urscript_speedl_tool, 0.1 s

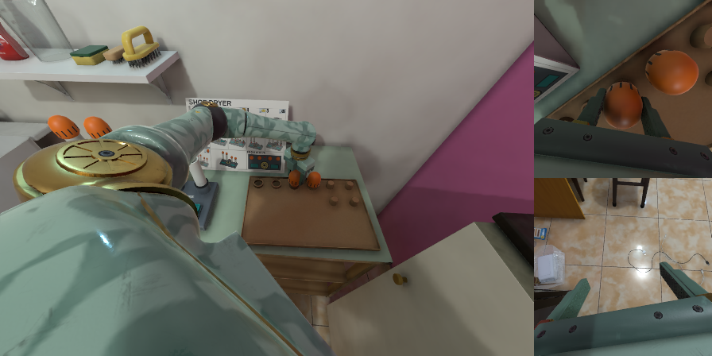R 95 878 -594, -4 81 -59, -97 -16 -16, 110. L 115 555 488, 0 100 0, 63 -1 -78, 52. Base. Head 50 49. Camera 1394, 0 75 66, 100 0 0

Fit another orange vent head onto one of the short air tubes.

speedl(in_tool([0.000, 0.000, 0.000, 0.00, 0.00, 0.00]), a=5) # right
rq_move(0) # right
speedl(in_tool([-0.007, -0.011, -0.155, 0.03, -0.04, -0.04]), a=5) # left
rq_move(157) # left
set_base([0.000, 0.000, 0.00])
set_head([0.00, 0.00])
